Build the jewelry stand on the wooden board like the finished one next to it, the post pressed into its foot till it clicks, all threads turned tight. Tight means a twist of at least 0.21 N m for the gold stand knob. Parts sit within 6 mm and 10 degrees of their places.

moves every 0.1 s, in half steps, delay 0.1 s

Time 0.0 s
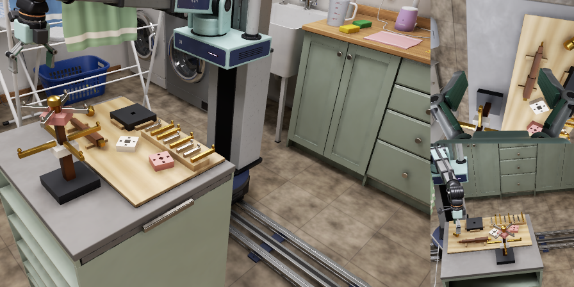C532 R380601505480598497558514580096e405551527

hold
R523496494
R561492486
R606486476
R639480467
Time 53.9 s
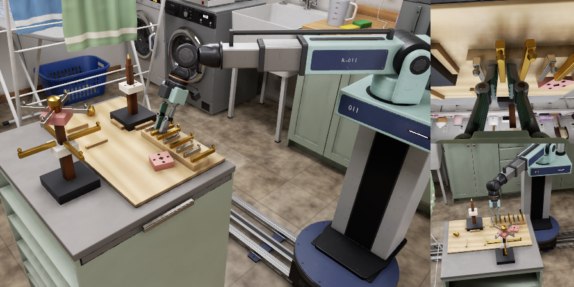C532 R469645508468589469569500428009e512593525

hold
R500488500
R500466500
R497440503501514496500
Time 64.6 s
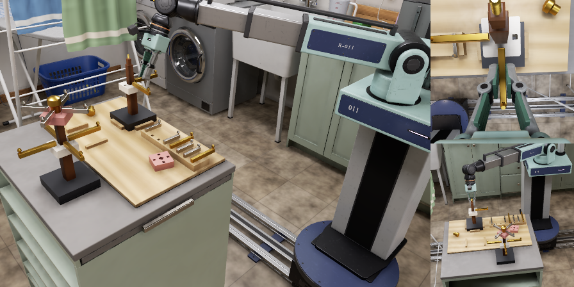C532 R452617543468590469431500572015e494569556

R500488500
R500468500
R511456490
R529458474501500497500
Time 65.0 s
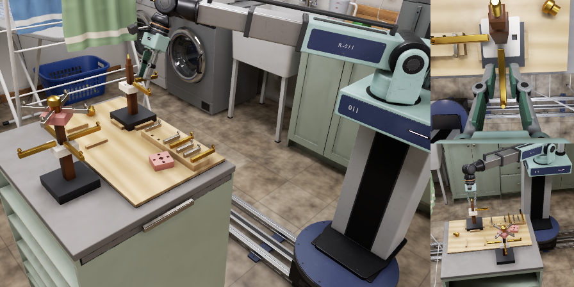C532 R452616543468590469431500572020e494568556

R555478444505498496500
R578498411506498494500
R592520384510500491500
R596538368511500488500
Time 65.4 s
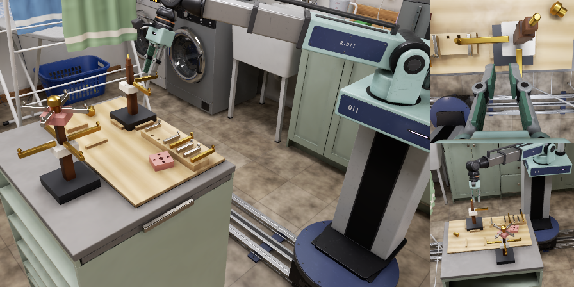C532 R458611536470591471431500572020e500563549

R589554361513500487500
R583566361512500486500
R575576364511500488500
R568584368509500489500
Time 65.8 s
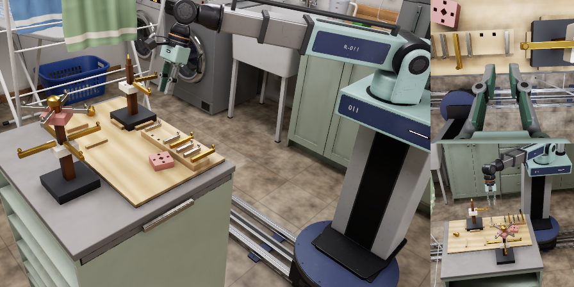C532 R473619514476594477431500572020e512568527

R555592385
R542592409
R526586439501500497500
R515572468
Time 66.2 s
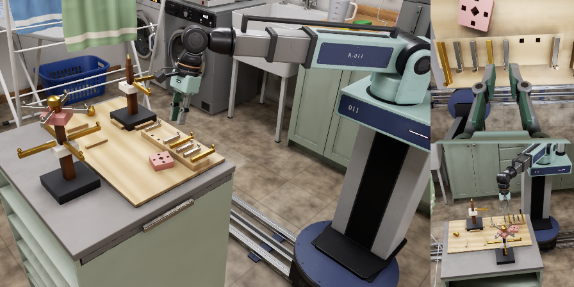C532 R483633495481596481431500572020e519579509

R506556485
R503542495
R499530498
hold
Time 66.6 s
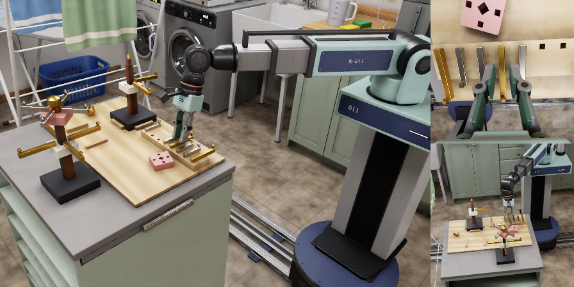C532 R485643491481596481431500572020e520588505

hold
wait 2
R500500500500500500480
hold
hold
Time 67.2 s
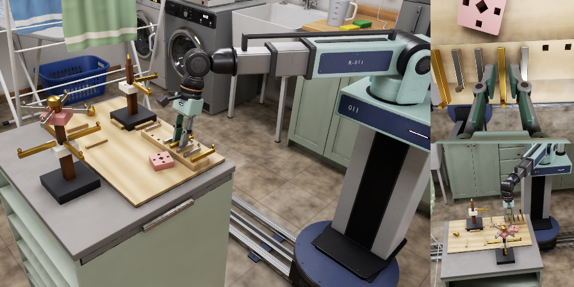C532 R484645491481596481431501572020e520590505

hold
hold
hold
R500488500
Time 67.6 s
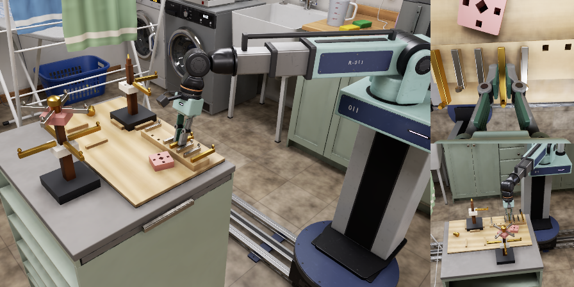C532 R484645491481596481431501572009e520590505

R500466500
R490446503502494499500
R473436509504484499500
R440436517506466498500
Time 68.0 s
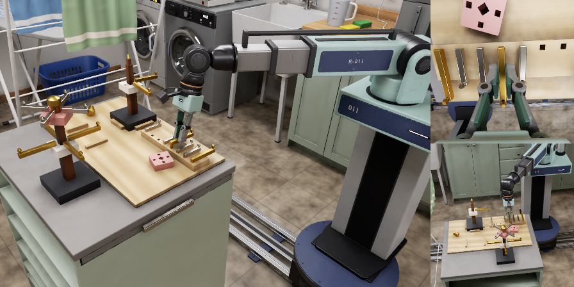C532 R484641491481596481430500572009e520586505

R402440530508446498500
R371448542510426497500
R352456550509410495500
R347462559507400496500
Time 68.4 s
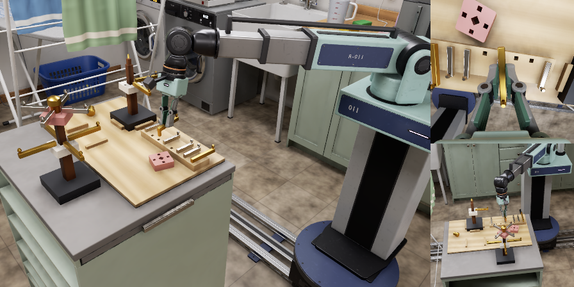C532 R472631495487597481415499552009e504577508

R348464564504394494500
R353464571501392496500
R355462579497392497500
R365458590494396496500
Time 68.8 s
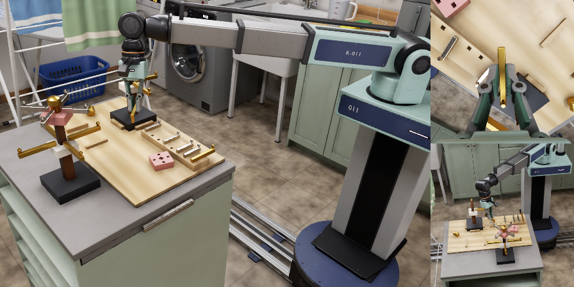C532 R447625504501598481400501498009e472572517

R378452603491402497500
R404448613491416497500
R440444619491434497500
R482444618493456498500
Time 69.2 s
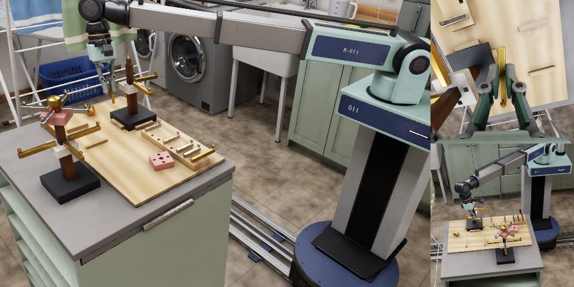C532 R427618520514597481416501446009e444565530

R526448611
R549466593
R556490568
R543508541
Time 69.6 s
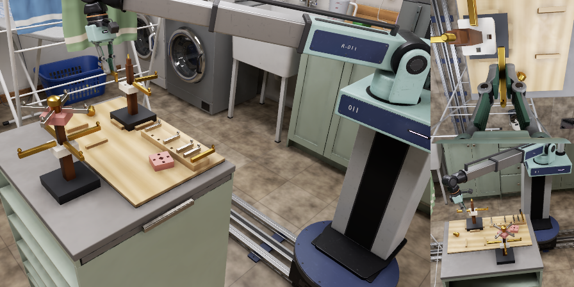C532 R427610538518596481427500431009e441558547

R525516519
R511516507
R503510501
hold
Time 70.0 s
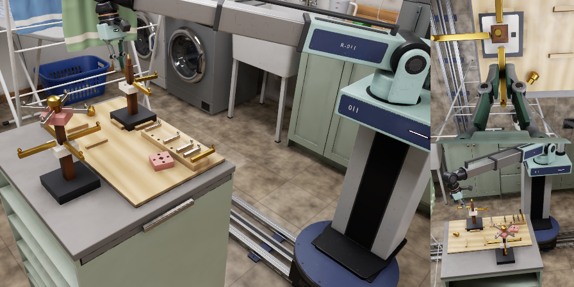C532 R433611543518596481428500431009e447560551

hold
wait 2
R500502500
R500506500
R500510500
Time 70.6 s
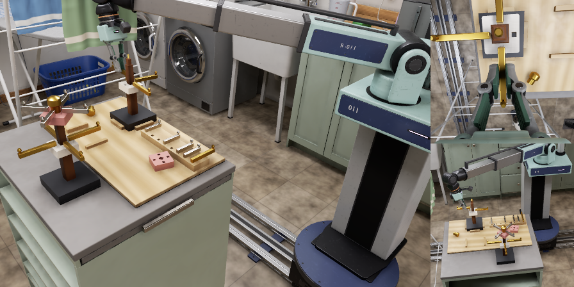C532 R433612543518596481428500431009e447560551

R500514500
R500514500
R500516500
R500514500
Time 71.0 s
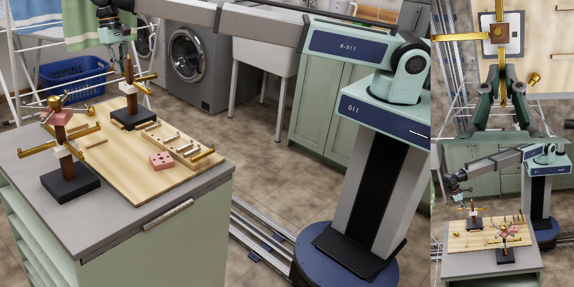C532 R433614543519596481428500431009e447562551

R500516500
R500514500
R500512500
hold
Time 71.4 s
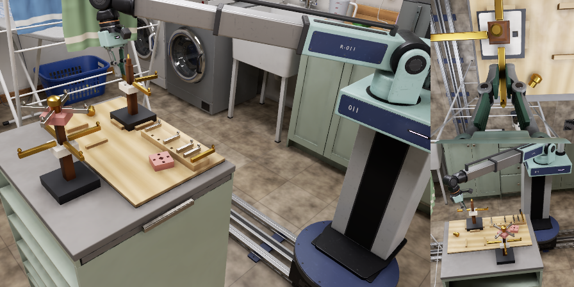C532 R433617543518596481428500431009e447564551

hold
hold
hold
R500500500500500500511
hold
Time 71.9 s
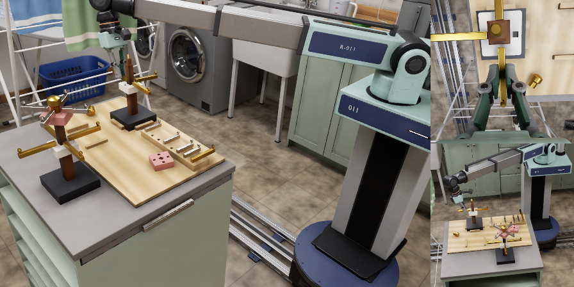C532 R433617543518596481428500431009e447565551

hold
hold
R500490500
R500468500
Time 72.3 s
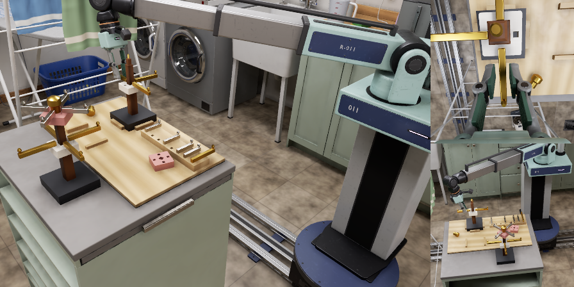C532 R433617543518596481428500431020e447565551

R492452488
R477448468
R475458437500496500500
R487468401499492503500
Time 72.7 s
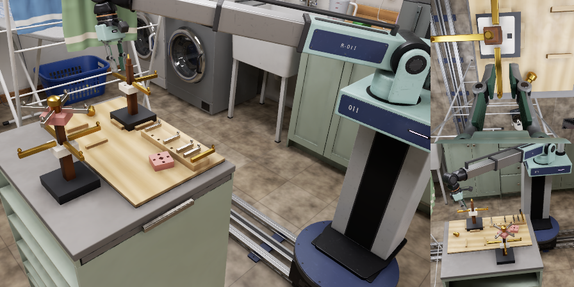C532 R431610541518596481428500431020e446560550

R518478376495476512500
R557490357492454521500
R592504356490432533500
R615516363490416539500
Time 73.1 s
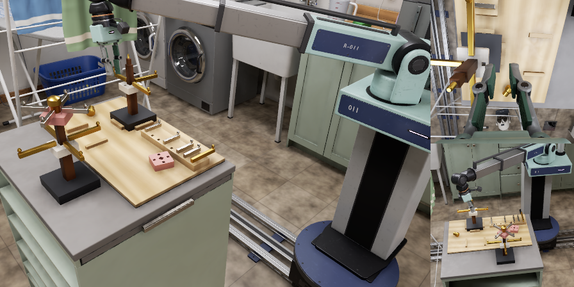C532 R434607521515597481440494421020e448556534

R631526373492404545500
R639532383495396548500
R644540392499392549500
R648544399503392549500
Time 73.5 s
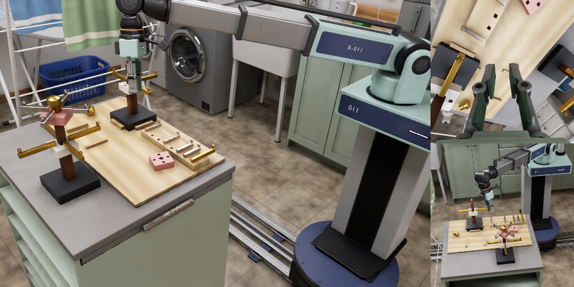C532 R455611501500598481491481402020e475559515

R650552405507396546500
R650558411510402545500
R648568418511418539500
R643578424509436529500
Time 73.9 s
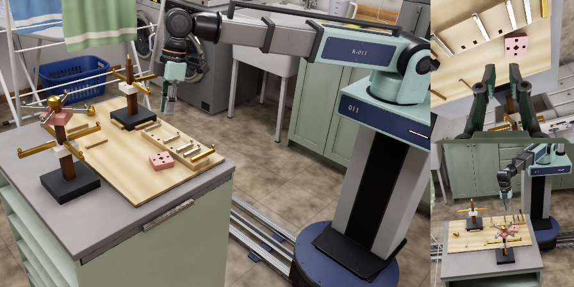C532 R479620485485597481550491414020e507567502

R624588436506458519500
R596596454
R562590471
R533576485
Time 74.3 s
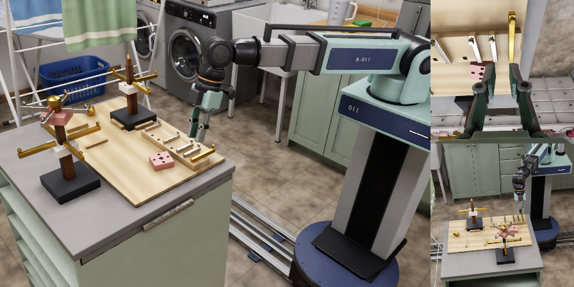C532 R498634475479596480569500427020e532579494

R513558494
R504544499
R503530501
R500518500
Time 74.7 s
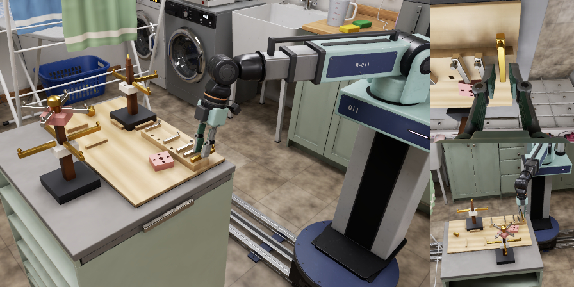C532 R501644474479596480569500428020e536588492

hold
R500502500
hold
hold
R500500500500500500480
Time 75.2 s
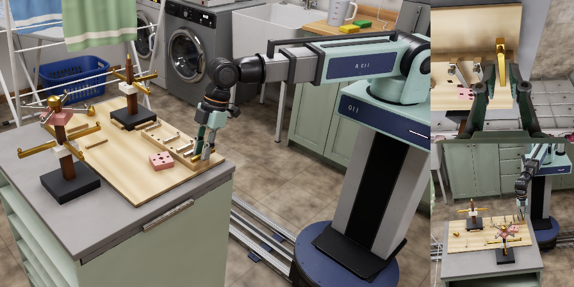C532 R501645474479596480569500428020e536590493

hold
hold
hold
hold
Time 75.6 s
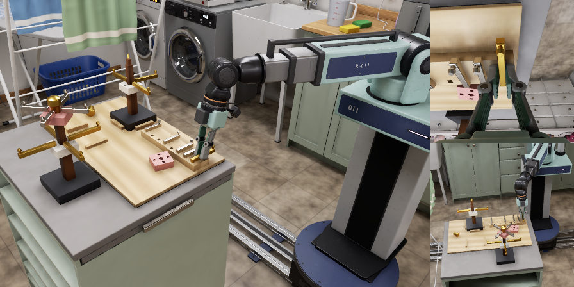C532 R501645474479596480569500428009e536590493

hold
R500488500
R500466500
R491440505499512496500
R475418512499530490500
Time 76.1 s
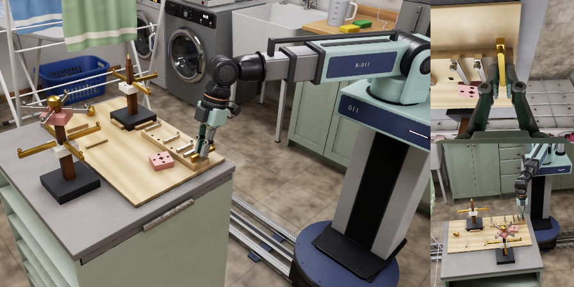C532 R501642474479596480569500428009e536589493

R453412524496556482500
R433412534496580476500
R419422543497598472500
R413432549499606471500
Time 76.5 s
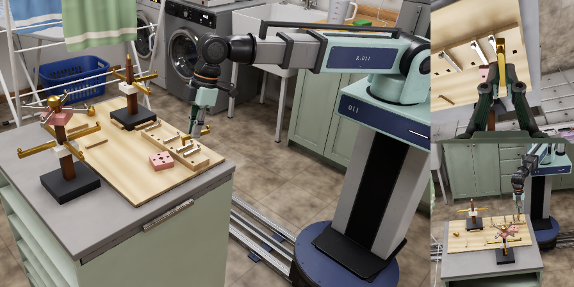C532 R493629478483597484543493410009e529577493

R413444549501610472500
R415452549502610474500
R419458549505612477500
R421462549506612479500
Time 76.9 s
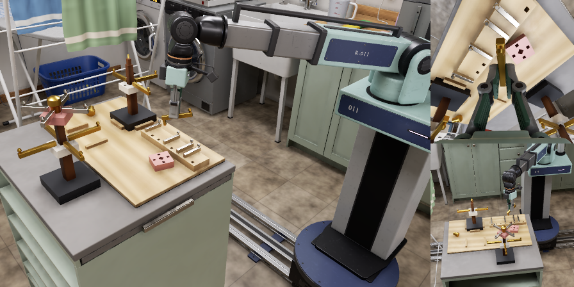C532 R479619486492599492483491402009e511567495

R422464551511612482500
R422468551511612484500
R422472551514612485500
R423474555517612488500
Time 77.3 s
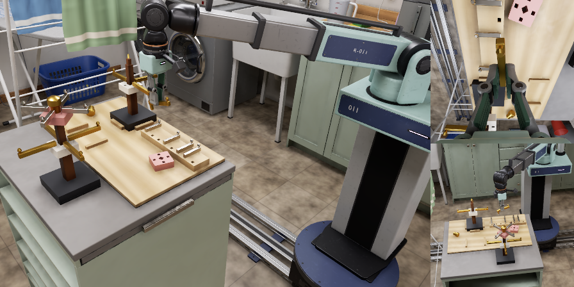C532 R467614494500600500428500430009e493561498

R422476557520612489500
R421478560521612493500
R419480562524610496500
R417482567527610498500
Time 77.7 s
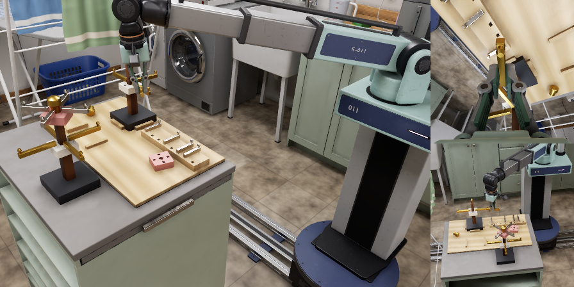C532 R454610503509599508401510486009e476558501

R413488575529610499500
R409494582530608501500
R416504584528598503500
R431514577527582504500
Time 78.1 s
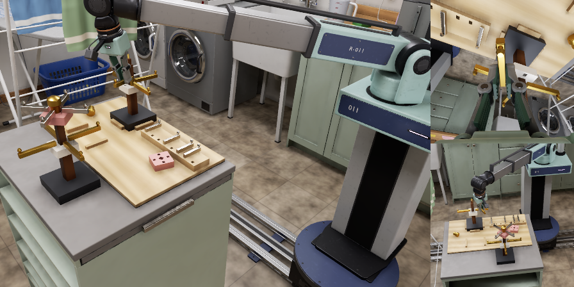C532 R440608515517597516411508546009e458556507

R452522558520558504500
R473522534
R488516514
R497510503
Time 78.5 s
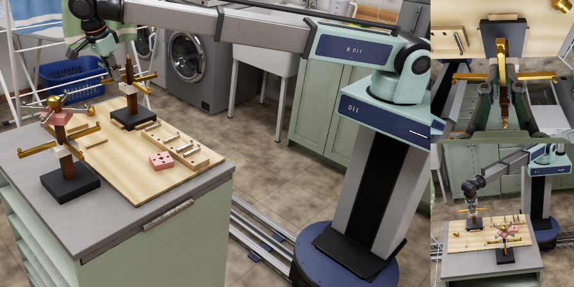C532 R432611524521596520430500571009e446560514

hold
hold
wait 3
R500504500
R500506500
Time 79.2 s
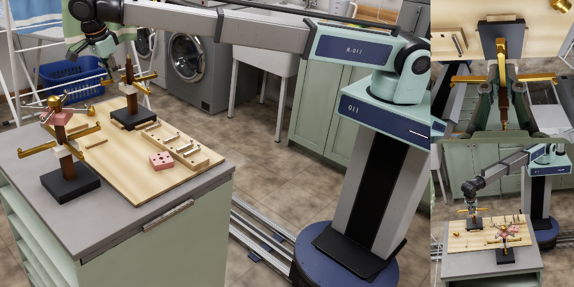C532 R432612524521596520430500572009e445561514

R500510500
R500514500500502500500
R500516500
R500516500
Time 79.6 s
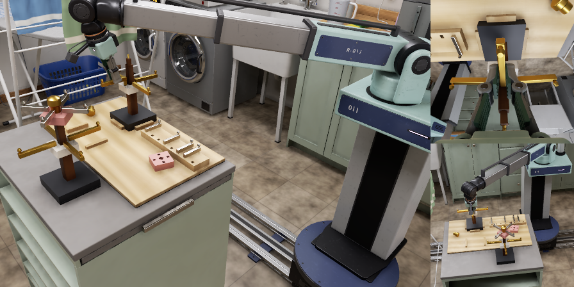C532 R432613524521596520431500572009e445562514

R500514500
R500514500
R500514500
R500512500
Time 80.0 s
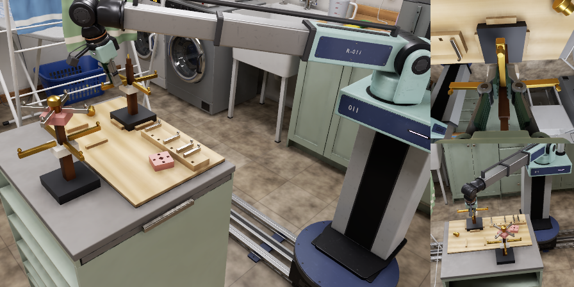C532 R432616524521596520431500572009e445564514

R500508500
hold
hold
R500502500500500500540
R500502500500500500540
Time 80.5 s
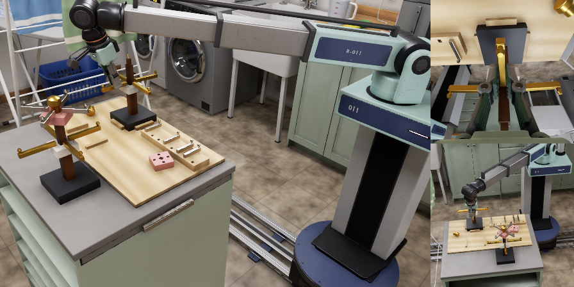C532 R432617524521596520431500572009e445566514

R500502500500500500540
R500502500500500500540
R500500500500500500540
R500500500500500500528
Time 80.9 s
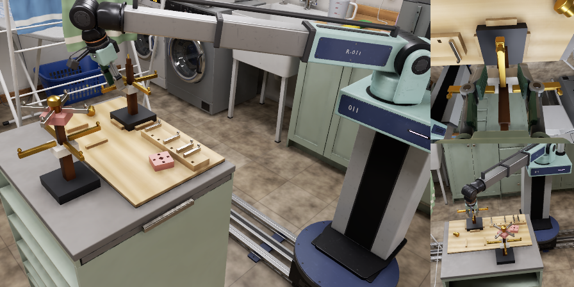C532 R432618524521596520431500572050e445566514

hold
hold
hold
hold
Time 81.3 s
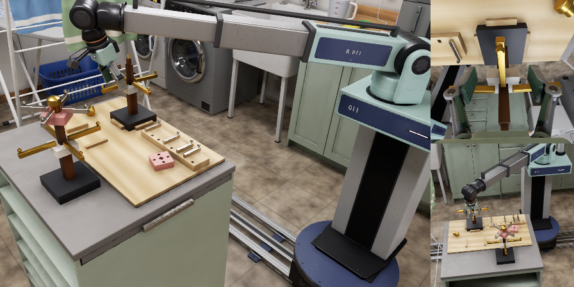C532 R432618524521596520431500572072e445566514

R500488500
R500468500
R512458492
R532468475
R563490448494502508500
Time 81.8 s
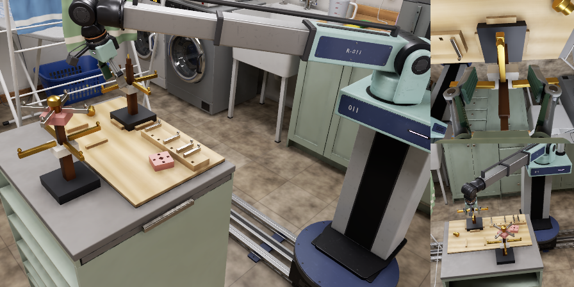C532 R432614524521596520431500572072e445563514

R590514420487508523500
R608532398473518545500
R611546384460528564500
R606554375449534576500
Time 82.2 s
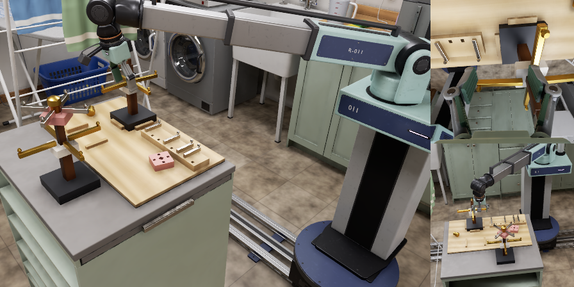C532 R444615513511598514434497575072e462562508

R598560369441536578500
R594566368446530566500
R589572368460522545500
R577576376476512525500
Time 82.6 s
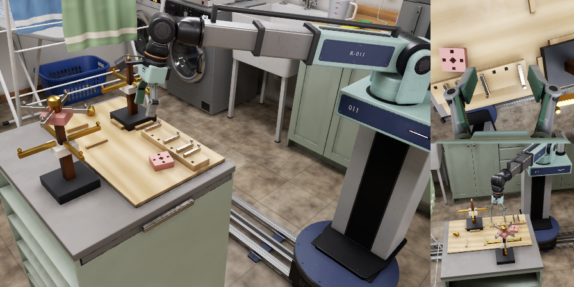C532 R461624493472595488450496587072e501572504

R565576388
R546564416
R526546451
R512526479
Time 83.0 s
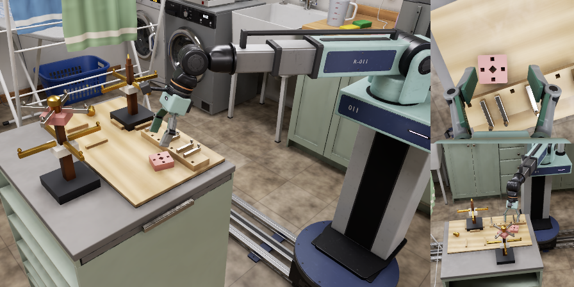C532 R472636475461590480455500589072e518585492

hold
hold
hold
hold
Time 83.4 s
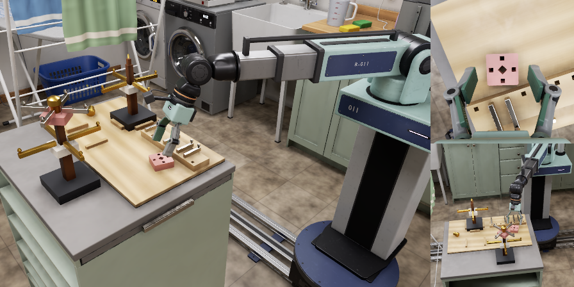C532 R473639472461590480455500589072e520588490

R500524500
R500548500
R500564500500502500500
R499562498
R500544500
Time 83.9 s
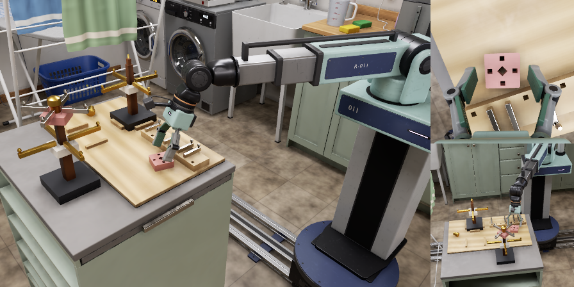C532 R473645472461590480455500589072e520593490

hold
hold
hold
hold
